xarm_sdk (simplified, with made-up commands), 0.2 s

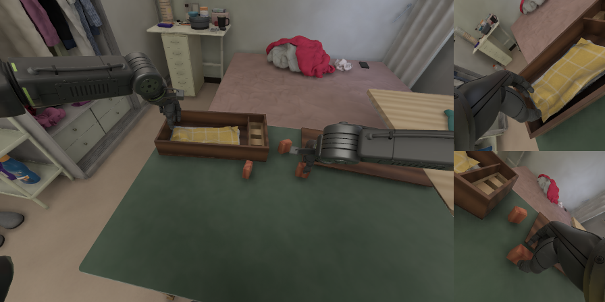R 512 -194 51, 0 0 -100, 98 -18 0, 22, tips 13 16 105, 13 63 105, 5 37 62, -9 33 55, -18 32 50. L 598 220 114, -12 0 -99, -99 -1 12, 35, tips 13 -16 105, 20 -63 105, 6 -63 106, -8 -34 56, -17 -33 50. Base. Camera 134 7 480, 69 6 -72, 9 -100 0
right.set_servo_cartesian([511.7, -193.7, 51.0, -179.8, -0.2, 79.8])
right.set_gripper_position(228)
right.move_thumb(12.7, 15.7, 104.6)
right.move_index(12.6, 62.9, 105.3)
right.move_middle(5.2, 36.8, 62.3)
right.move_ring(-8.5, 33.4, 55.0)
right.move_little(-18.1, 32.5, 50.2)
left.set_servo_cartesian([598.4, 220.4, 114.3, 173.1, 0.2, -89.2])
left.set_gripper_position(364)
left.move_thumb(12.6, -15.7, 104.7)
left.move_index(20.0, -63.0, 105.5)
left.move_middle(5.6, -62.7, 105.6)
left.move_ring(-8.0, -33.6, 55.6)
left.move_little(-17.5, -32.8, 49.9)
base.move(0.0, 0.0, 0.0)

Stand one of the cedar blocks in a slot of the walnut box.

right.set_servo_cartesian([511.7, -193.5, 50.8, -179.9, -0.2, 79.9])
right.set_gripper_position(161)
right.move_thumb(12.7, 20.7, 104.6)
right.move_index(12.6, 57.9, 105.3)
right.move_middle(5.2, 36.9, 62.3)
right.move_ring(-8.8, 34.2, 54.5)
right.move_little(-17.4, 32.4, 50.0)
left.set_servo_cartesian([598.3, 220.4, 114.3, 173.1, 0.2, -89.2])
left.set_gripper_position(365)
left.move_thumb(12.7, -15.3, 104.6)
left.move_index(20.0, -62.4, 105.5)
left.move_middle(5.6, -62.8, 105.5)
left.move_ring(-8.0, -33.7, 56.0)
left.move_little(-17.3, -32.9, 50.0)
base.move(-0.2, -0.1, 0.0)
